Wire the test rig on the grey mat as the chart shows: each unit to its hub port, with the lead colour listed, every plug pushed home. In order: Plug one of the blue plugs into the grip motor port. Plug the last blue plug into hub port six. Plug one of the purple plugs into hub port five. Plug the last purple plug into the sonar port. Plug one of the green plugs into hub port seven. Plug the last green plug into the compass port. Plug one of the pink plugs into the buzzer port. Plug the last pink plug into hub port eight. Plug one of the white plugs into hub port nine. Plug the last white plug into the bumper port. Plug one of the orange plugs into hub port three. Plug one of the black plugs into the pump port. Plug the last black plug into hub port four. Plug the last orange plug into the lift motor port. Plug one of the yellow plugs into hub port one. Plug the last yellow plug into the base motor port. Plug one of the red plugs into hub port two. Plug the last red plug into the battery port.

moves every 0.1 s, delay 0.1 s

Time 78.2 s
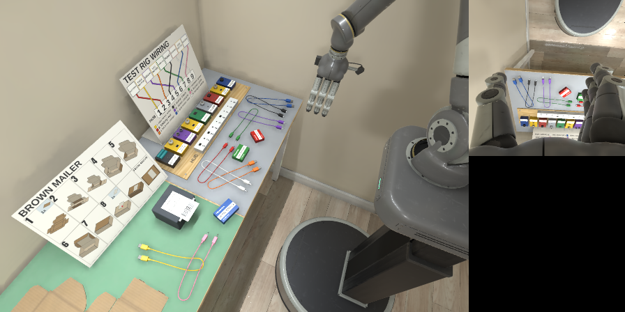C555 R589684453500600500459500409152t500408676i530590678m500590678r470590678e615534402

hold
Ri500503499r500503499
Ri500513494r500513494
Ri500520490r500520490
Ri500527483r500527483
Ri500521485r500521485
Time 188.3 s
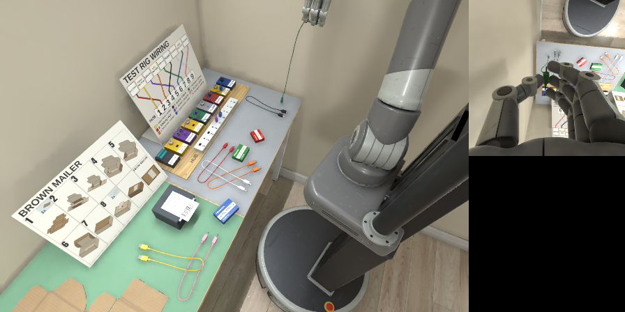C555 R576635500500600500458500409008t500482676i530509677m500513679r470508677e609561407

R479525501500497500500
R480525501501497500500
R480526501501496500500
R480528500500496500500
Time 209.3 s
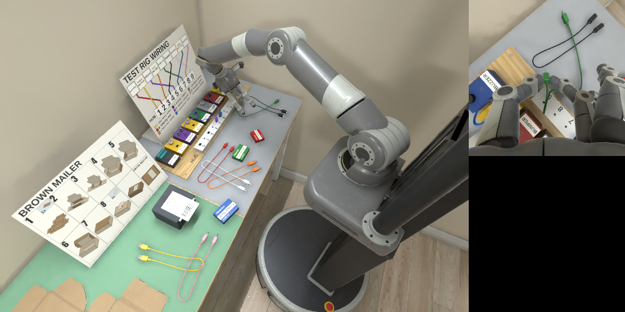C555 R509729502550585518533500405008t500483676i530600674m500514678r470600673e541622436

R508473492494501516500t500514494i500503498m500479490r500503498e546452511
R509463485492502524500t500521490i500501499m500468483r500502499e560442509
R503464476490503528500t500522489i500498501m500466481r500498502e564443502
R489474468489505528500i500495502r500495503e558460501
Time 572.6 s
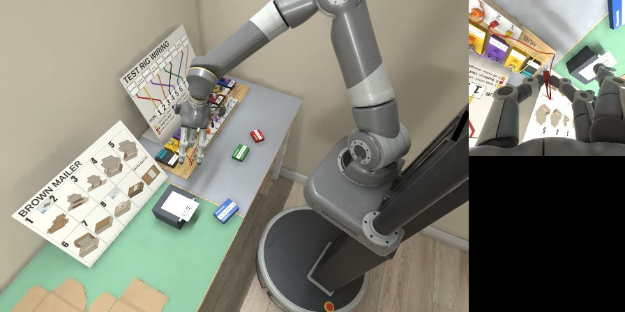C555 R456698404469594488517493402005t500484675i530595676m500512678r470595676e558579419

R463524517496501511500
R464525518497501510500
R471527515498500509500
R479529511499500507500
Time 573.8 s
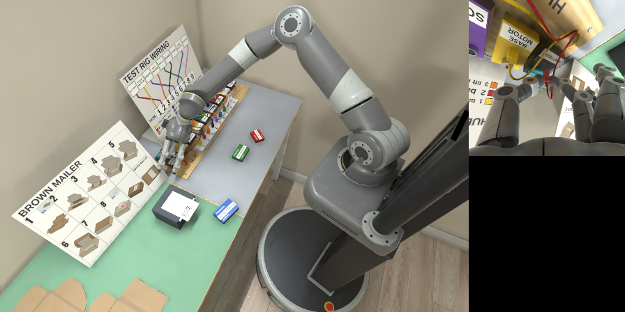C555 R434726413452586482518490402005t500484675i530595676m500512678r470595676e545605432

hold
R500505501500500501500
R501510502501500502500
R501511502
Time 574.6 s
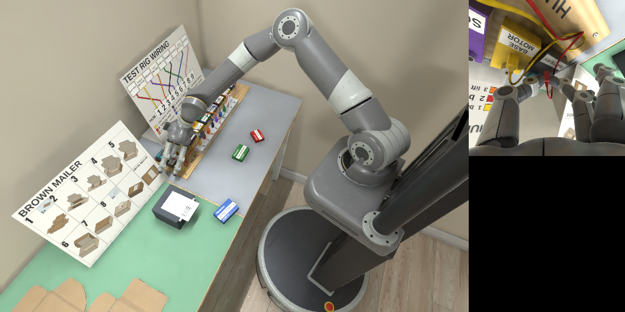C555 R434730414450585483518491402005t500484675i530595676m500513678r470595676e544607432

hold
R501504500
R501507500
R501509500
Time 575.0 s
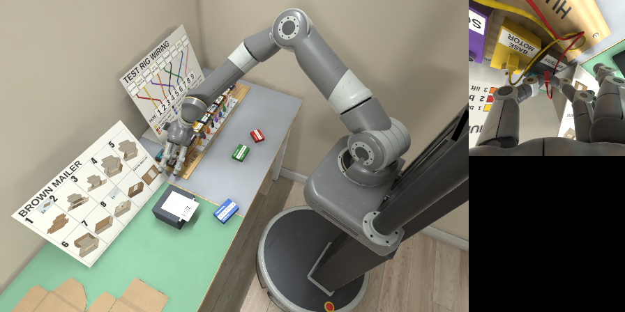C555 R434730414450585483518492402005t500484675i530595676m500513678r470595676e544608432

R501510500
hold
hold
R501503501
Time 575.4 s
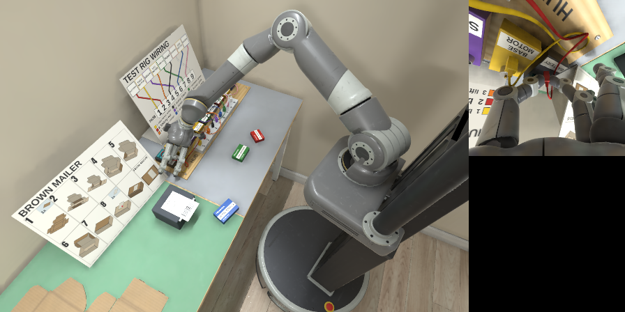C555 R434731414450585483518492402005t500484675i530595676m500513678r470595676e543608432

R501500501m500465481
R501500500t500516493i500508496m500474486r500507497
R501500500t500504498i500518490m500491495r500517491
Rt500496501i500522486m500504500r500526483
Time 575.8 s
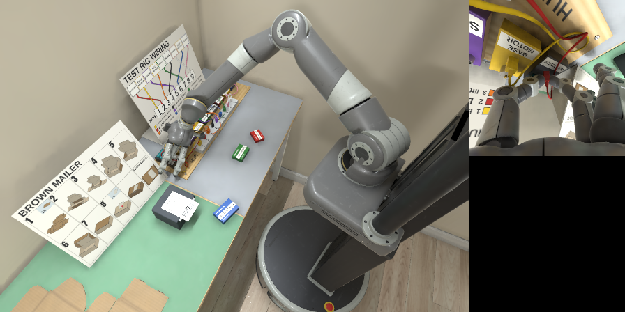C555 R434731414450585483518492402006t500484675i530599674m500513678r470599674e543608432

Rt500495501i500520486m500506500r500521485
Ri500514489m500506500r500513490
Rt500496500m500504500
Rm500501500
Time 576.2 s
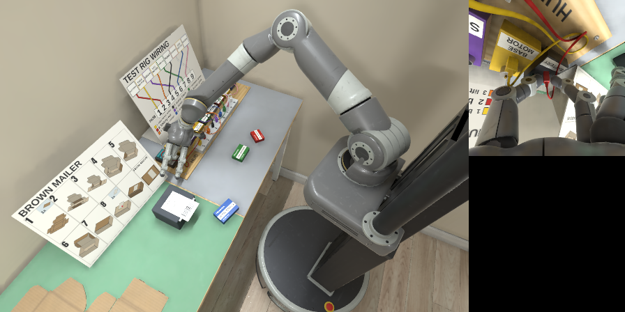C555 R434731414450585483518491402016t500480676i530622659m500519678r470624658e543608432

Rt500498500
Rm500499500
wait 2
R502491501t500500501
R505480501500501499500
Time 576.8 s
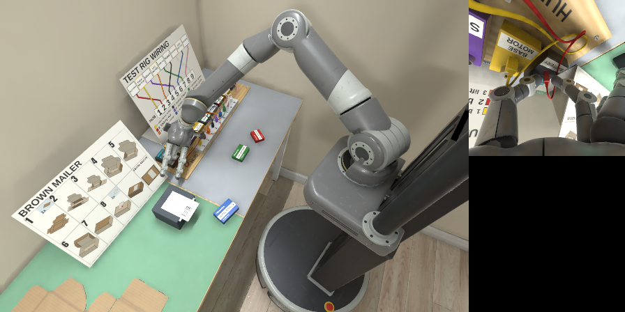C555 R434730414450585483518491402018t500478676i530624657m500519678r470624658e544607432

R508471499501501496500t500501500
R511465497502501492500r500501499
R515460497503502487500
R519457496504503484500
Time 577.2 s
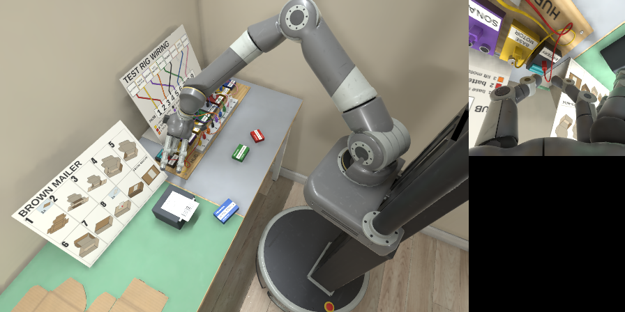C555 R440715414460591487515493401017t500478676i530624657m500519678r470624658e547594426

R527460494504503484500
R535466493503503486500t500501500
R543474494502503489500
R548481493502503492500
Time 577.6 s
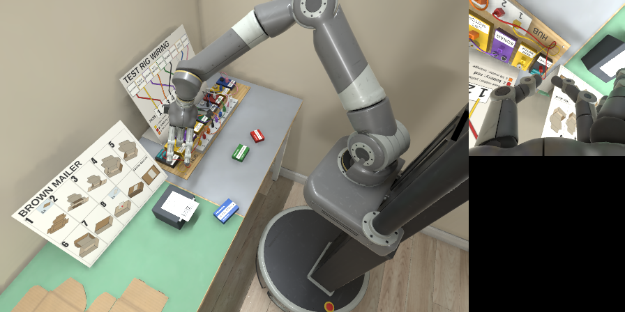C555 R455700411477597494509495400016t500479676i530624657m500519678r470623658e553579416

R549484492501502493500
R550484492501502493500
R550485492501503493500
R550485492501503493500
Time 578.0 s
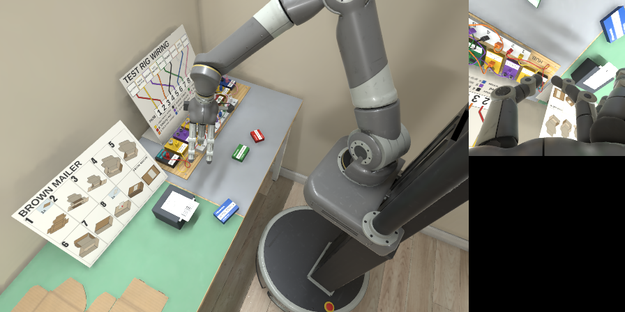C555 R477693408486599497504497400016t500479676i530624657m500519678r470623658e566566407

R550485492501503493500
R550485492501503493500
R548486493500502493500
R543487493500502493500
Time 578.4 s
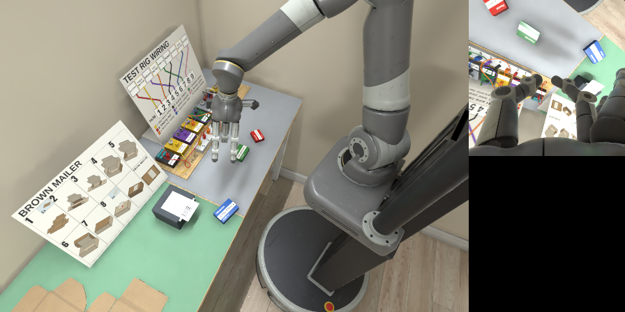C555 R499686405494600499500499400016t500479676i530624657m500519678r470623658e580556394

R533490495500502495500
R523493496500501496500
R512497498
hold
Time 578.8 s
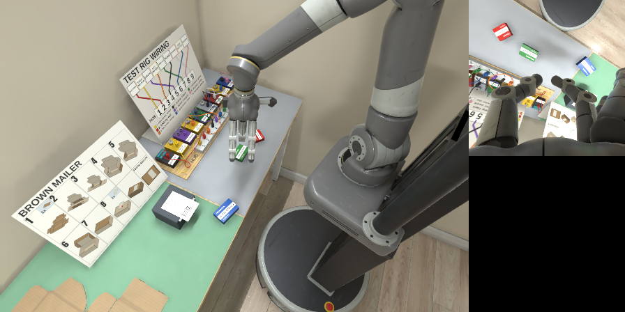C555 R510683404499600500498500400016t500479676i530624657m500519678r470623658e585552385

hold
hold
hold
hold
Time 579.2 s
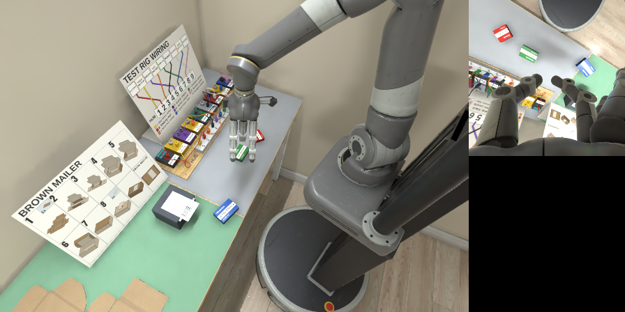C555 R510683404500600500498500400016t500479676i530624657m500519678r470623658e585552385

hold
hold
hold
hold
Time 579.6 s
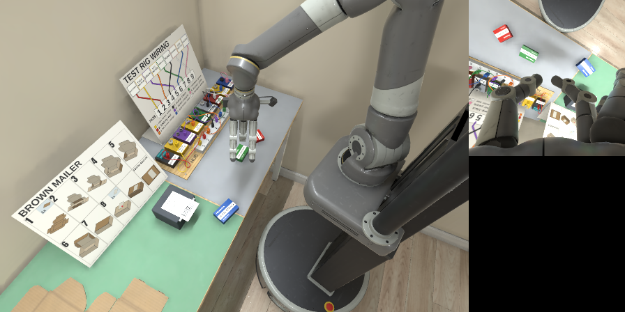C555 R510683404500600500498500400016t500479676i530624657m500519678r470623658e585552385

hold
hold
hold
hold
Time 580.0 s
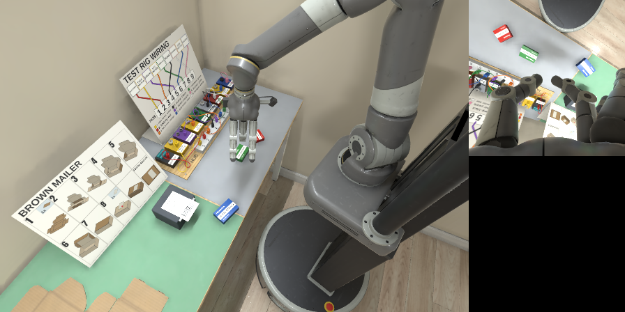C555 R510683404500600500498500400016t500479676i530624657m500519678r470623658e585552385

done
